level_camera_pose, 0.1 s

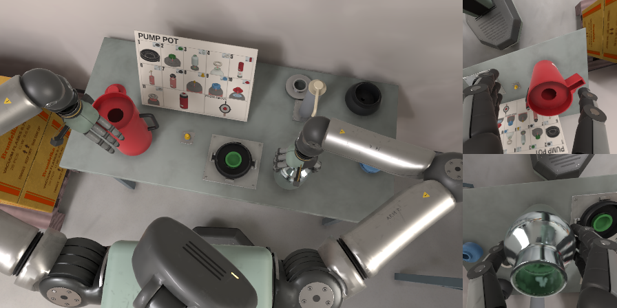R 211 1058 290, 1 100 0, -98 1 19, 105, tips 0 -62 146, 23 56 147, 0 61 146, -23 56 147. L -384 896 351, 0 100 1, -85 -1 53, 126, tips 0 76 145, 23 -74 147, 0 -74 147, -23 -74 147. Base. Camera 1225, 0 95 30, 100 0 0
R553764323501600500402501519105t500500500i500500500m500500500r500500500 L404724338500600501415499553126t500500500i500500500m500500500r500500500 B500500500

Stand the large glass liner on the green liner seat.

R552760323501600500402501519090t500539499i500479500m500475500r500479500
